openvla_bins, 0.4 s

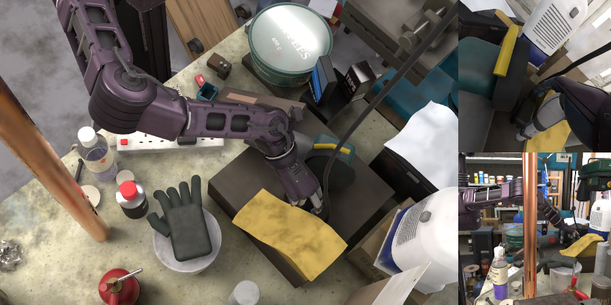R 145 83 995, 3 46 89, 67 65 -36, 77, tips 13 -5 105, 20 84 105, 5 84 105, -8 34 56, -18 33 50. Camera 1083, 6 -37 -93

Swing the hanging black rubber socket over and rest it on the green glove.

129 137 142 128 128 128 241 128 128 128 128 128 128 128 128 128 128 128 128 128 128 128
